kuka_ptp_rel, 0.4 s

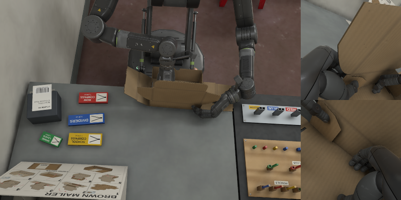R joints 72 24 -83 106 31 -85 79, 498 -22 767, 0 0 -100, 100 3 0, 61, tips 16 11 125, 21 89 125, 5 86 125, -12 90 122, -28 92 108. L joints 35 20 -15 77 90 -59 10, 570 89 801, -19 -92 -34, -98 20 0, 2, tips 16 -38 121, 21 -56 124, 4 -55 124, -13 -55 121, -28 -58 109. Torso joints 210. Base. Camera 1062 -107 1920, -41 1 -91, -4 100 3

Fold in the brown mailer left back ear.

R: GRIP(68.0)
L: PTP_REL {A1 -0.49, A2 0.03, A3 1.65, A4 -0.86, A5 1.47, A6 0.46, A7 -4.30}
L: GRIP(7.2)
L: SET_thumb({thumb_x -0.2, thumb_y 12.5, thumb_z 3.5})
L: SET_index({index_x 0.7, index_y -12.9, index_z 3.7})
L: SET_middle({middle_x -0.2, middle_y -6.6, middle_z 0.9})
L: SET_ring({ring_x 0.0, ring_y -5.5, ring_z 0.0})
L: SET_little({little_x -0.1, little_y -4.9, little_z 0.0})
